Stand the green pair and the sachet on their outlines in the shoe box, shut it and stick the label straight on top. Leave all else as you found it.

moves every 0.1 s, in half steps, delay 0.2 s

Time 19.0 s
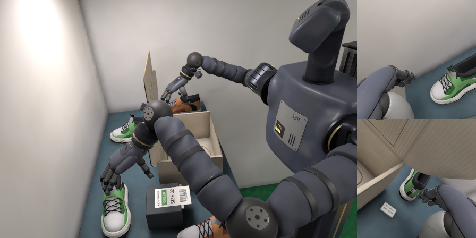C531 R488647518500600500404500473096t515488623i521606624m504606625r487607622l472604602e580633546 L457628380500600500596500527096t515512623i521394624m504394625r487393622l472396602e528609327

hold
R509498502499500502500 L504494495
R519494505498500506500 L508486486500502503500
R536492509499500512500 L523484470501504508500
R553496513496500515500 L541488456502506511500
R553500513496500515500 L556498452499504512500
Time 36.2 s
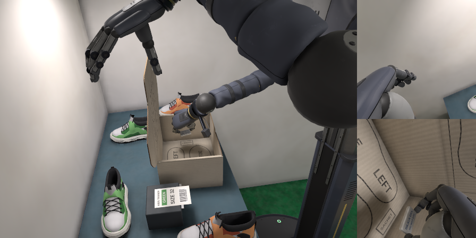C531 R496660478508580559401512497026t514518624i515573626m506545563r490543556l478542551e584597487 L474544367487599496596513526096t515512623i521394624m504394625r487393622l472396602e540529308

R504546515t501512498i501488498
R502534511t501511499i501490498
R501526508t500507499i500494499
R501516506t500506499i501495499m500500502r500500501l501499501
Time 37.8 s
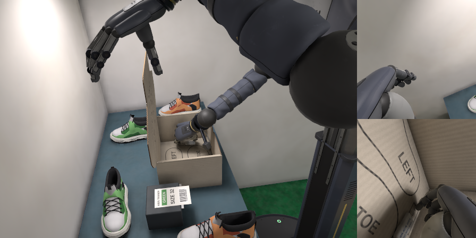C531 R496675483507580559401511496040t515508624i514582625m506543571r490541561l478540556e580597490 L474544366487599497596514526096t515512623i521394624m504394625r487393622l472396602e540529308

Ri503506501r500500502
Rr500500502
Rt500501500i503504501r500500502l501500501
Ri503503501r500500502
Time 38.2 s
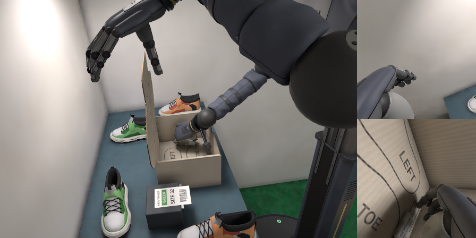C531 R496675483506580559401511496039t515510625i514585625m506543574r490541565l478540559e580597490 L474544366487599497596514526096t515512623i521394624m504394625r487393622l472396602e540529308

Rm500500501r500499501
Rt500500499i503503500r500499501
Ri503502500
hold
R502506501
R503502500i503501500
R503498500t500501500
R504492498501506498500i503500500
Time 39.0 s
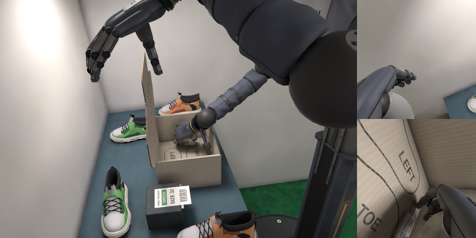C531 R496674483506580559401511496038t515511624i515585625m506543575r490540566l479540559e580597490 L474544366487599497596514526096t515512623i521394624m504394625r487393622l472396602e540529308

R507488498503512500500i502499501
R509488494505520504500i499498500e495504486
R513494492507528508500i497497500e485504486
R515500494507530508500e481504485
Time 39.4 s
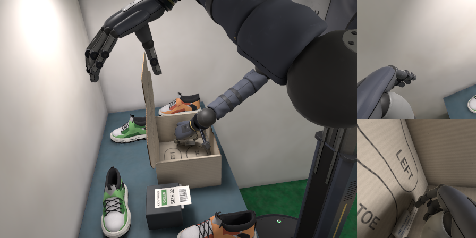C531 R497673483510580560401511501038t515511624i518585626m506543575r490540566l479540559e581597489 L474544367487599496596513526096t515512623i521394624m504394625r487393622l472396602e540529308

R512504494505526506500e480504487
R508510496504518505500e480502493
R503512500502510504500e481502498
R502512501e485500504
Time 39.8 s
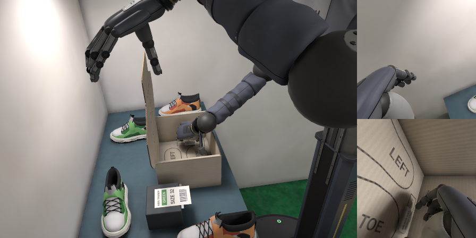C531 R500673481518578560403504524036t515511624i515582626m506543575r490540566l479540559e576598486 L474544367487599496596513526096t515512623i521394624m504394625r487393622l472396602e540529308

R500508500e488500506
R500504500e492500504
hold
hold
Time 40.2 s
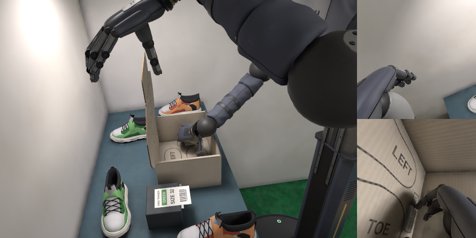C531 R500675482519578560404503527036t515511624i515582626m506543575r490540566l479540559e574598487 L474544367487599496596513526096t515512623i521394624m504394625r487393622l472396602e540529308

Rt500504501i500496500
Rt500505501
Rt500504500i500495500
Rt500504500i500495500
Rt500504500i500494500
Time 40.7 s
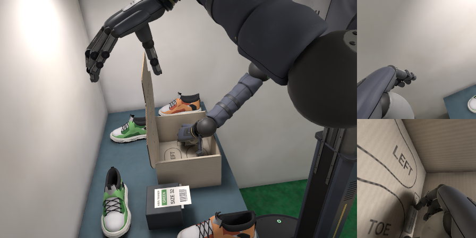C531 R501675482519578560404503527031t515515625i515579626m506543575r490540566l479540559e574598487 L474544367487599496596513526096t515512623i521394624m504394625r487393622l472396602e540529308

Rt500499500i500499500
Rt501503499i501495499m500500499r500500499
Rt501508499i501491499m500500497r500500497l500500498
Rt501512498i501489498
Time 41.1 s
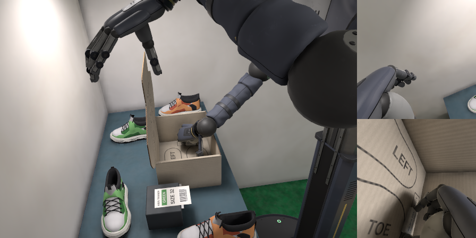C531 R501675482519578560404503527029t515516624i515575626m506543574r490540566l479540559e574598487 L474544367487599496596513526096t515512623i521394624m504394625r487393622l472396602e540529308

Rm500500497r500500497l500500497
Rt501513498i501488498m500500497r500500497
Rm500500497r500500497l501501498
Rm500500497r500500497l501501498
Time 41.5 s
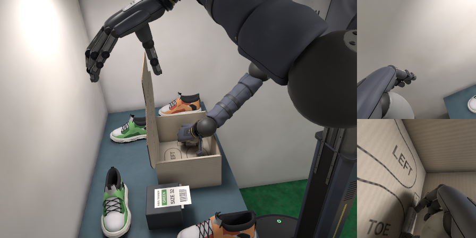C531 R501675481519578560404503526025t514519624i515573625m506543570r490540562l479540556e574598487 L474544367487599496596513526096t515512623i521394624m504394625r487393622l472396602e540529308

Rt503509499i501489498m500500497r500500497l500501498
R500500500
R496498502t503510499i501489498m500500497r500501497l500500498
R489496504500496500500
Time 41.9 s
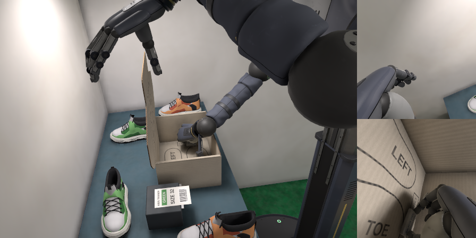C531 R500675481519578560404503526019t512523624i515570625m506543567r491540559l479541554e574598487 L474544367487599496596513526096t515512623i521394624m504394625r487393622l472396602e540529308

R484492505500494500500t503512498m500501497l500501498
R478494506500490500500
R476500509500488500500t501513497r499501499
R480504507500490500500
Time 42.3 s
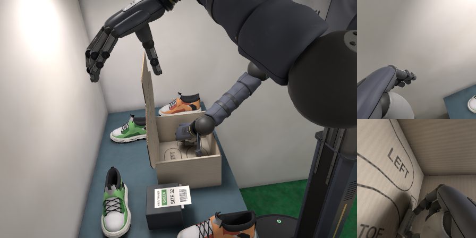C531 R498674482517578561403504523019t514522624i515568625m506544564r491541557l478541552e573598488 L474544367487599496596513526096t515512623i521394624m504394625r487393622l472396602e540529308

R484506505500494500500
R489506502500496500500i501490498m500501499r500502500
R494506501t502509498i501492498m500501500r500501500
R498506503t502503500i500497500m500500501
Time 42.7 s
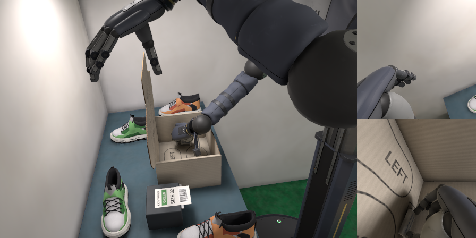C531 R493674484514577562401504517019t512522624i515568625m506545563r490542556l478542551e570597489 L474544367487599496596514526096t515512623i521394624m504394625r487393622l472396602e540529308

R499504502t502499500i500501500m500499501r500499500
Rt502498500i500503500m500499500
R502502501t502497500i500504500
Rt502496500i500504500
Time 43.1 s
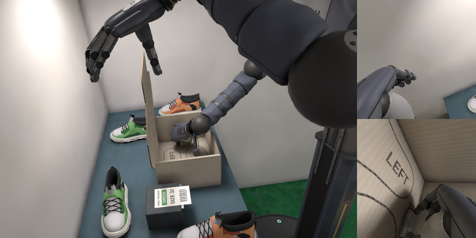C531 R493675484513577562401504516021t511521624i515570625m506544563r490542556l478542551e570597489 L474544367487599496596513526096t515512623i521394624m504394625r487393622l472396602e540529308

Rt503488500i500511500m500499505r500498503l501498502
Rt504488500m500500506r500499506l500499503
Rt505489501m500500506r500499505l500498506
Rt506493501m500500506
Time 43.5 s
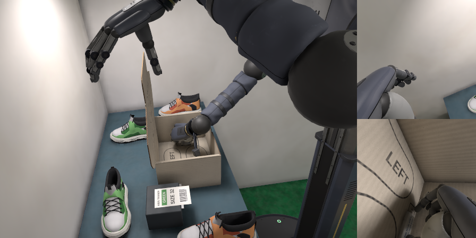C531 R493675484513577562401504516035t512512624i515580625m506543567r490540559l479540553e570597489 L474544367487599496596513526096t515512623i521394624m504394625r487393622l472396602e540529308

Rm500500505r500500502l500500503
Rt506498500r500500502l500500502
Rt506499500r500500502
R503502500t506500500r500500502
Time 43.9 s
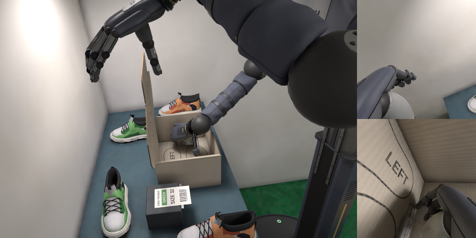C531 R493675484513577562401504516041t514507624i515582625m506544574r490540563l478540558e570597489 L474544367487599496596513526096t515512623i521394624m504394625r487393622l472396602e540529308

Rt506501500r500500502l501500501
Rr500500502
R501502498t506501501
Rt506502501
hold
Rt506503500
R498502499
R494502501499498502500t506503500
R490502500499496502500
R487502500500494503500t506504500
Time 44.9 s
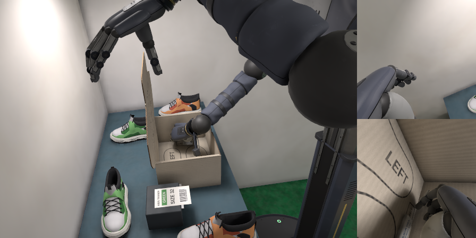C531 R493675484513577562401504516039t515509624i515582625m506544574r490540566l479539559e570597490 L474544367487599496596514526096t515512623i521394624m504394625r487393622l472396602e540529308

R485504504500494503500t505505500
R484504505500494500500
R485504504500494500500t505506500
R485502504499494502500
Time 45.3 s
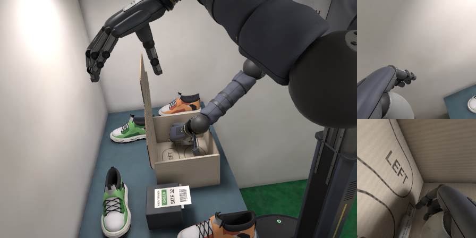C531 R490674484510577563401504512039t515509624i515582625m506544574r490540566l479539559e568597491 L474544366487599497596514526096t515512623i521394624m504394625r487393622l472396602e540529308

R489502504
R493504502499498502500t504506500
R496504502
hold
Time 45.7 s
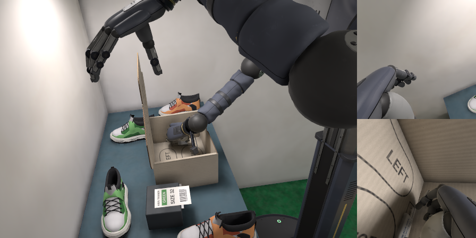C531 R487674485509578563400504508038t516510624i515582625m506544574r490540566l479539559e567596491 L474544366487599497596514526096t515512623i521394624m504394625r487393622l472396602e540529308

hold
Rt504505501
R502502501
R507502500500502503500
R516504502502504501500 L499500502
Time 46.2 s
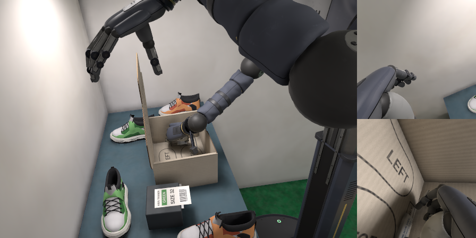C531 R487674484508578562400504508036t516512625i515582625m506544574r490540566l479539559e567596491 L474544366487599497596514526096t515512623i521394624m504394625r487393622l472396602e540529308

R522504501500506500500
R524504501499506502500t503499500
R527504501499506502500t503496500
R527504501500506500500t503494500
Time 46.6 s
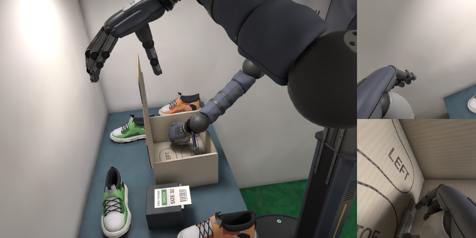C531 R491674484510578562401504511030t516518625i515582625m506544574r490540566l479539559e570597491 L474544366487599497596513526096t515512623i521394624m504394625r487393622l472396602e540529308

R523500500500506500500t503493500
R518494499502508501500t503494500
R515490496502510504500t503494500
R513492492501516506500t501493499i500504500
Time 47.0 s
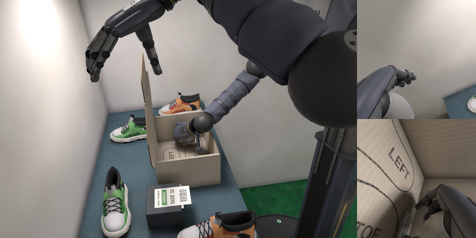C531 R495674484513578562401504515035t517513625i515582625m506544574r490540566l479539559e572597491 L474544367487599496596513526096t515512623i521394624m504394625r487393622l472396602e540529308

R516496489501522508500t498497500
R516498489503524510500t497500500e498506476
R513498492502520507500e492504487
R509500494502512504500e495502494
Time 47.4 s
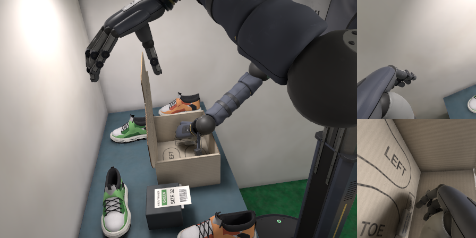C531 R499673482518578560405498531043t517507624i515585625m506544574r490540566l479539559e574598486 L474544367487599496596514526096t515512623i521394624m504394625r487393622l472396602e540529308

Re498500496
R502500501500502500500
hold
hold
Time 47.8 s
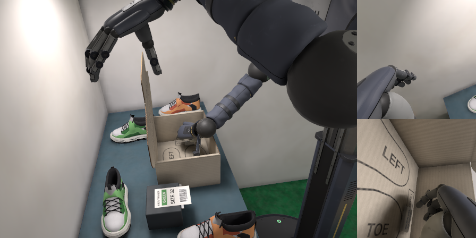C531 R501673482519578560407496536042t516508624i515586625m506544574r490540566l479539559e573598485 L474544367487599496596513526096t515512623i521394624m504394625r487393622l472396602e540529308

R500502500
R500506500
R500510500498502499500
R500512500
R497510500
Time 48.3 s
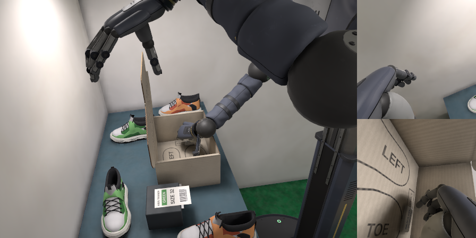C531 R501673482520578560407496536042t515508624i515586625m506544574r490540566l479539559e573598485 L474544367487599496596513526096t515512623i521394624m504394625r487393622l472396602e540529308

R499508502e488498506
R500504500e488498509
hold
hold
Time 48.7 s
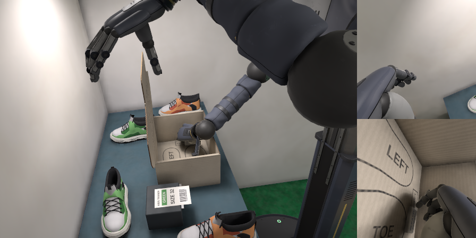C531 R500675482521578559407497537042t514508624i515586625m506544574r490540566l479539559e571598485 L474544366487599497596513526096t515512623i521394624m504394625r487393622l472396602e540529308

Rt501504500i500495500
Rt501505500i500494500
R502500501500500500500
Rt502504500i500495500
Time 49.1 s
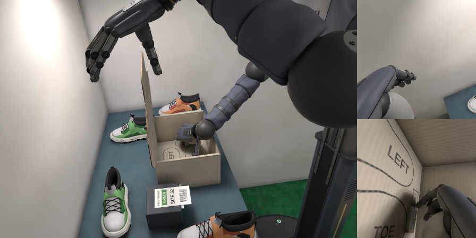C531 R500675482521578559407497537038t513510624i515582625m506544574r490540566l479539559e571598485 L474544367487599496596513526096t515512623i521394624m504394625r487393622l472396602e540529308

Rt501504500i500495500
Rt501504500i500495500
Rt501504500i500495500
Rt501504500i500495500
